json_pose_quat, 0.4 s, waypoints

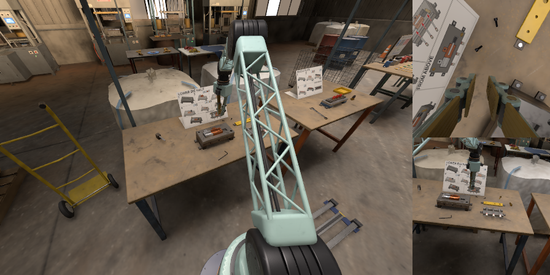R 941 -377 127, -1 0 -100, -94 -33 1, 24. Base. Camera 55 175 775, 67 -32 -67, -43 -90 0
{"arm": {"position": [0.941, -0.377, 0.127], "rotation": [0.001, 0.815, -0.580, -0.005], "gripper": 0.024}, "base": [0.000, 0.000, 0.000]}

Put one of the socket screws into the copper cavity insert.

{"arm": {"position": [0.972, -0.402, 0.116], "rotation": [-0.003, 0.628, -0.778, 0.001]}}
